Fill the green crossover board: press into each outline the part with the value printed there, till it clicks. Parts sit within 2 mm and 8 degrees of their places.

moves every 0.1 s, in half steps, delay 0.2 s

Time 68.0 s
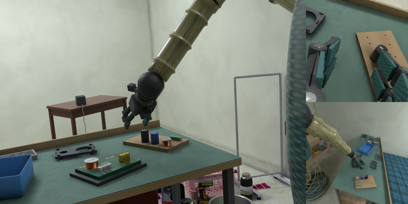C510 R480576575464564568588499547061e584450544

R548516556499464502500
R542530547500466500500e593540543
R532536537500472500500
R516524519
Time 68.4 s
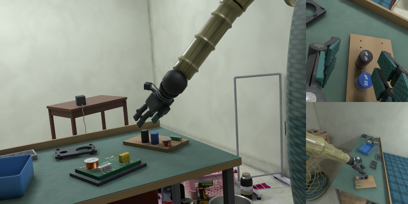C510 R490579587447564556572500569061e606456554

R505508504500496500500
R498498496
hold
hold
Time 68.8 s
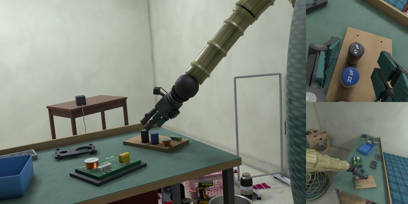C510 R493583590442564550565500576061e611460556

hold
R499500502
hold
hold
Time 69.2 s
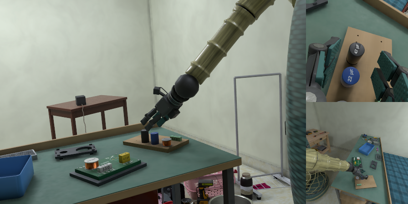C510 R493583591442564550566500575061e610460556

hold
R500520500500500500497
R501540498
R500546500
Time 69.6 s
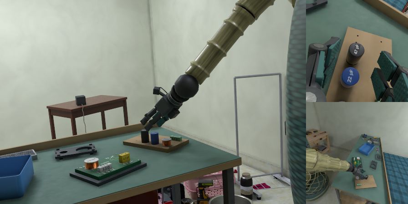C510 R493585590442564550566500576061e610461557

R502538501
R501526498
R500514497
R500508497
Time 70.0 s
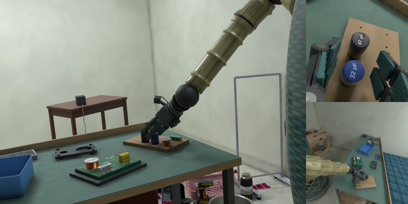C510 R493593591442564550566500575058e609469560

hold
hold
hold
hold
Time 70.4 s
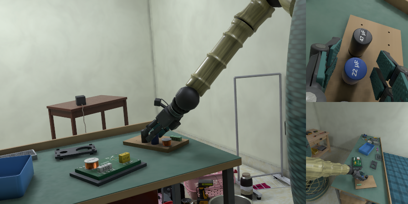C510 R493594591442564550566500575058e609470561

hold
R500498497
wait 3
R501498498500500500460
R501498498500500500460
R500500500500500500460
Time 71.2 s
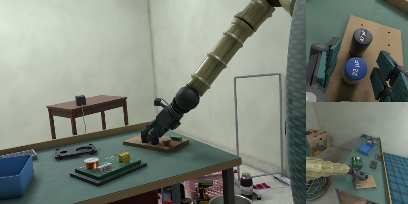C510 R493594590442564550566500575058e610469561

R498500499500500500468
hold
hold
R500494500
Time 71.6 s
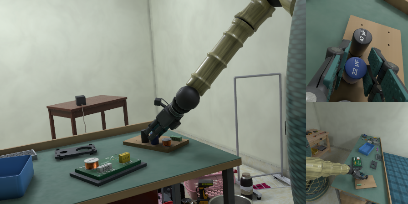C510 R493594590442564550566500575031e610469561

R500484500e500484493
R500468497500504500500e492466484
R498450496500514500500
R490438490500524500500
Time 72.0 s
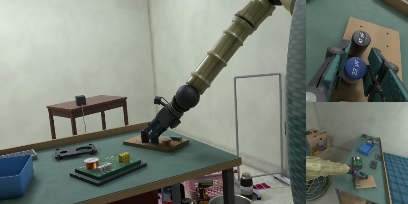C510 R493591590442564551566500575031e609466559

R483438480500532500500
R474446471501538498500
R468458463501540498500
R464472458500540500500
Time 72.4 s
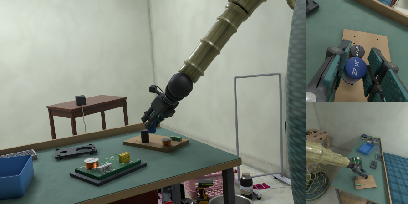C510 R490579587454564562581500559031e599454551

R465482456500540500500
R467490458500540500500e403486452
R465494456500540500500
R464496458501538498500
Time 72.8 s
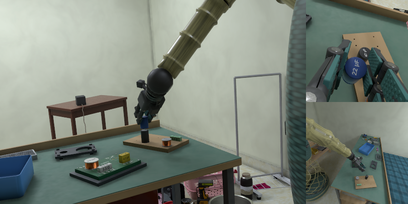C510 R483574578474564572594500533031e580448542

R464498458501538498500
R469498459500538500500
R469500459500538500500
R467498458500538500500
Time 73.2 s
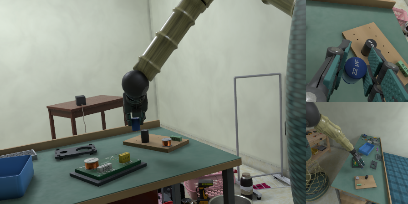C510 R476574569496564577600500505031e562450533

R467500458500540500500
R467500458500538500500
R467502458500538500500
R465502456500538500500
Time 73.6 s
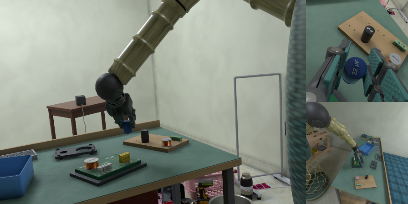C510 R469574560519564575597499476031e547455526

R464504455500538500500
R462508454500538500500
R462512451502538501500
R465520453503536500500
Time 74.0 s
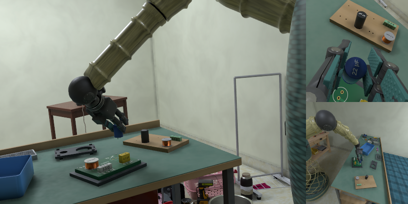C510 R461575551539564566586499450031e534464520

R470534460500534500500
R479534474500524500500
R492518491500512500500
R500502497
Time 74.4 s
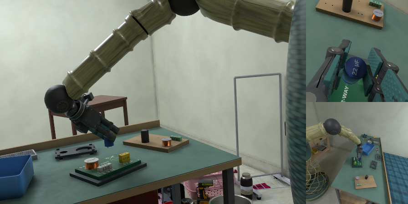C510 R455581542554563555572499430031e524476515

hold
hold
R510518510
R520534520
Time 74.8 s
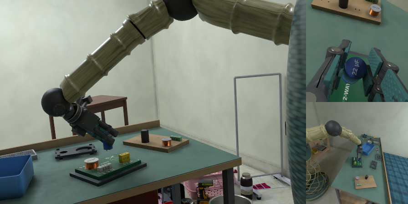C510 R455581542555564554571499429031e523477514

R523538522500498500500
R517528518
R510520507
R502514501
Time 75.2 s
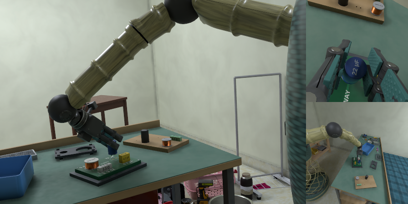C510 R459588546554564555571499430031e524479517

R500510500
R500508500
R501506498
hold
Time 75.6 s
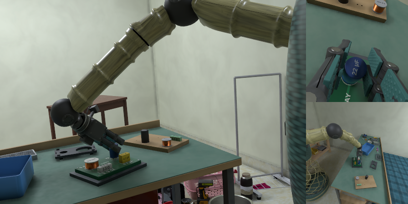C510 R459591547554564555571500430031e524481518

R501504498
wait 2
R501508498
R501510498
R501514498
R501518498
R501522498
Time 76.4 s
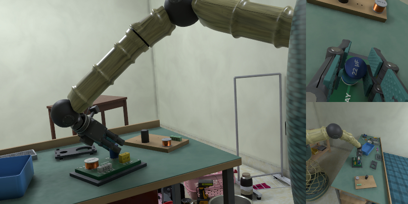C510 R459591546554563555571500430031e524481518

R501526498
R501528498
R500532500
R501526498
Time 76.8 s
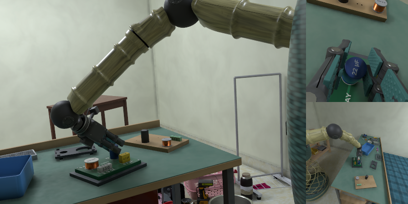C510 R459592546554563556571501430031e523482517

R501524498
R501514498
R501502498
R501500498
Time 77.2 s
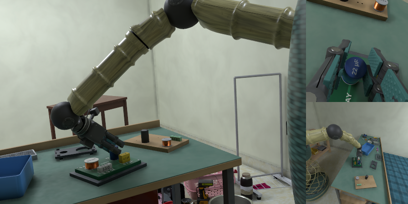C510 R459592547554563555571500430031e523483517

R501498498
hold
hold
hold
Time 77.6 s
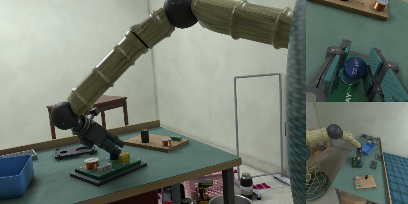C510 R459592547554563555571500430031e523482518

hold
R501496498
hold
hold
R501498498500500500500
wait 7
R500498500500500500525
hold
R501500498
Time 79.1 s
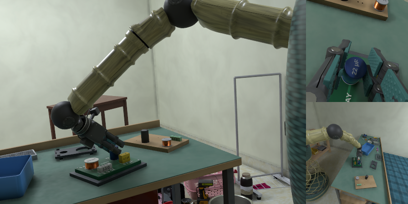C510 R459592547554564555571500430032e524482518

hold
R498494499
R496468495498500499500
R493438490
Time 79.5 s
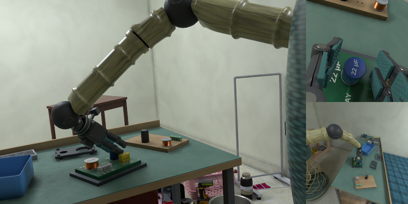C510 R459592547554564555571500430056e524481518

R484416478
R472412467
R456424449
R443440432
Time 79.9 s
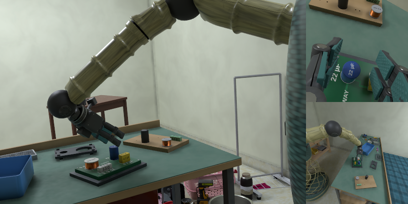C510 R456578543554564555572499430056e525473514

R438452423
R435456423
R442460431
R453468442
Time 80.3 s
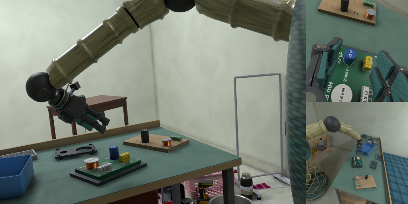C510 R444566529554564555571499430056e518471503

R474482468
R491494488
R502500501
hold
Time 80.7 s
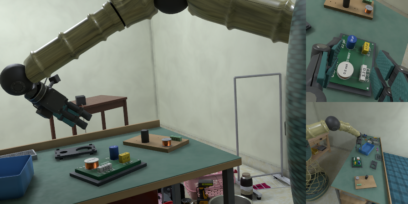C510 R436560519555564555571499430056e514473497

hold
hold
R500500500
hold
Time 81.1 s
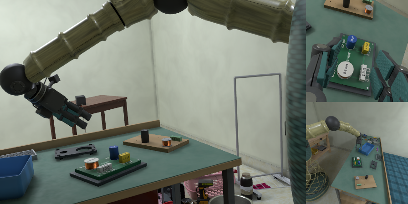C510 R436560519554564555571499430056e514472497

hold
hold
hold
hold
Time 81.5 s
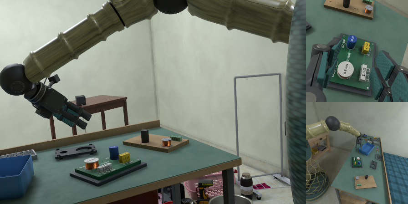C510 R436560519554564555571499430056e514473497

hold
hold
hold
hold
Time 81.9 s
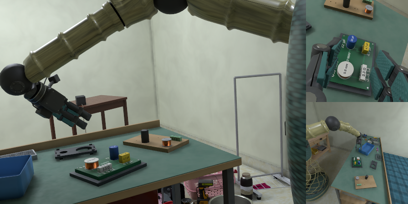C510 R436560519554564555571499430056e514473497

done
